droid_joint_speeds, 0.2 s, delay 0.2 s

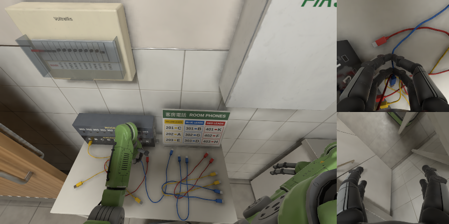R joints 66 -13 58 71 114 155 8, 242 -562 980, 0 0 -100, 77 64 0, 126, tips 18 -74 147, 18 74 147, -18 74 147, -18 -74 147. L joints -10 2 15 91 127 139 107, 467 129 884, 0 0 -100, -87 50 0, 0, tips 18 2 147, 18 -7 148, -18 -5 147, -18 5 147. Torso joints 806. Base. Camera 110 -10 1651, 66 -7 -75, -11 -99 0

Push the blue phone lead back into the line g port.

[0.00, 0.00, 0.00, 0.00, 0.00, 0.00, 0.00, 0.00, 0.000, 0.000, 0.000, 0.000, 0.000, 0.000, 0.000, 0.000, 0.000, 0.000, 0.000, 0.000, -0.02, -0.08, 0.09, 0.06, -0.10, 0.13, -0.20, 1.00, 0.000, 0.000, 0.000, 0.000, 0.000, 0.000, 0.000, 0.000, 0.000, 0.000, 0.000, 0.000, 0.000, 0.000, 0.000, 0.00]
